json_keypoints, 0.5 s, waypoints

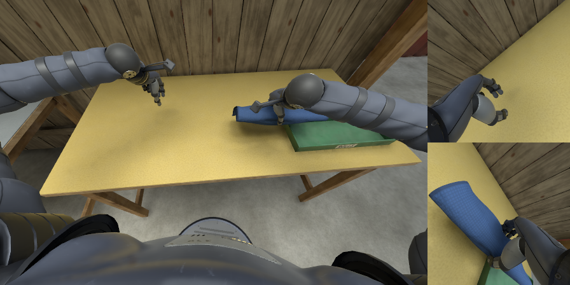R 540 -172 919, 10 -29 -95, 97 23 3, 58, tips 17 13 124, 21 85 125, 4 85 126, -13 87 122, -28 80 109. L 558 276 934, 0 0 -100, -98 -21 0, 34, tips 15 -22 125, 24 -72 125, 6 -72 125, -10 -40 66, -21 -39 59. Base. Camera 122 9 1314, 56 7 -83, 13 -99 0
{"right": {"points": [528.4, -136.8, 1032.6, 502.7, -180.8, 917.3, 578.1, -163.3, 919.8], "thumb": [16.5, 12.8, 124.0], "index": [20.5, 85.2, 125.2], "middle": [3.6, 85.4, 125.9], "ring": [-12.5, 87.0, 121.5], "little": [-27.5, 79.7, 109.1]}, "left": {"points": [558.4, 276.0, 1053.7, 531.8, 270.5, 933.7, 584.9, 281.7, 933.7], "thumb": [14.8, -22.3, 124.6], "index": [23.9, -71.8, 125.2], "middle": [6.4, -71.5, 125.1], "ring": [-9.9, -40.1, 66.2], "little": [-21.3, -38.9, 59.3]}, "base": [0.0, 0.0, 0.000]}

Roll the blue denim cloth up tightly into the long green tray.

{"right": {"points": [500.7, -242.0, 1032.9, 481.4, -284.7, 918.0, 542.5, -269.9, 919.5], "thumb": [16.8, 34.2, 121.0], "index": [20.3, 72.0, 124.5], "middle": [3.6, 75.7, 124.6], "ring": [-12.2, 83.6, 121.0], "little": [-27.4, 80.4, 109.2]}, "left": {"points": [557.9, 276.2, 1053.8, 531.2, 270.8, 933.8, 584.6, 282.1, 933.8], "thumb": [15.0, -21.7, 124.2], "index": [23.2, -72.1, 125.5], "middle": [6.6, -71.8, 124.9], "ring": [-9.9, -40.2, 66.4], "little": [-21.1, -38.9, 59.3]}, "base": [0.1, 0.0, 0.000]}
